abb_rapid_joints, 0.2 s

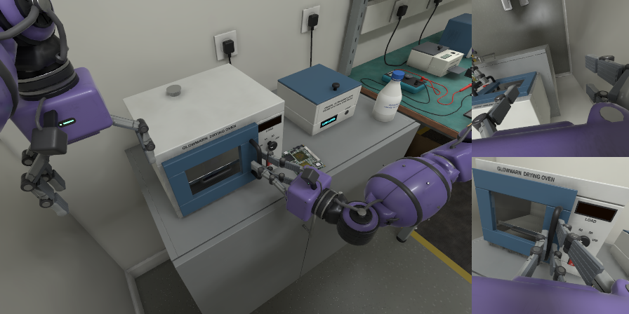R joints 70 52 -74 122 -42 -72 -82, 624 -6 126, 97 26 0, 26 -97 0, 11. L joints 123 84 -77 92 -75 98 -144, 607 298 294, 0 0 -100, 0 100 0, 128. Torso joints 393. Camera 254 243 591, 64 -32 -69, -51 -86 -8
T_ROB_R: MoveAbsJ [70.4,52.0,-73.7,121.7,-41.7,-72.0,-82.1], vmax, fine, tool0;
T_ROB_R: g_MoveTo 11.1;
T_ROB_L: MoveAbsJ [123.4,84.5,-77.5,91.5,-74.9,98.2,-143.9], vmax, fine, tool0;
T_ROB_L: g_MoveTo 128.0;
Set_torso [392.6];

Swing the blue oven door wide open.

T_ROB_R: MoveAbsJ [69.9,51.6,-74.0,122.9,-42.2,-73.2,-83.0], vmax, fine, tool0;
T_ROB_R: g_MoveTo 0.0;
T_ROB_L: MoveAbsJ [123.4,84.7,-77.4,91.8,-74.9,98.2,-143.8], vmax, fine, tool0;
